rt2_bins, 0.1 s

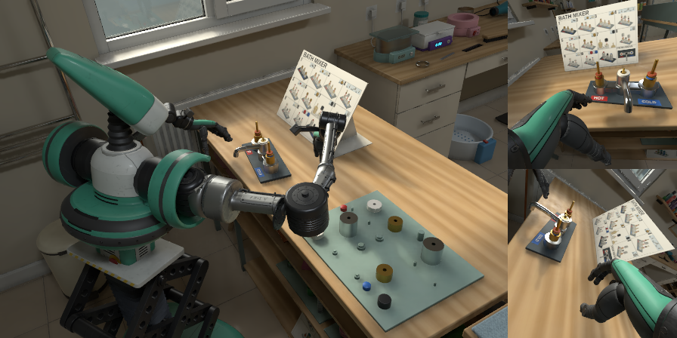R 522 -366 133, 0 1 -100, 84 54 1, 46, tips 15 17 125, 24 78 126, 6 77 125, -10 40 65, -21 39 59. L 529 54 73, -6 -46 -89, -97 23 -5, 96, tips 15 12 123, 21 -106 124, 4 -106 125, -13 -107 122, -28 -104 102. Base. Camera -527 -834 927, 67 47 -58, 51 -85 -10

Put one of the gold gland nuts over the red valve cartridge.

0 123 110 125 127 128 125 129 128 128 128 128 128 128 128 128 128 128 128 128 128 128 128 128 128 128 128 128 128 0 128 128 128 128 128 128 128 128 128 128 128 128 128 128 128 128 128 128
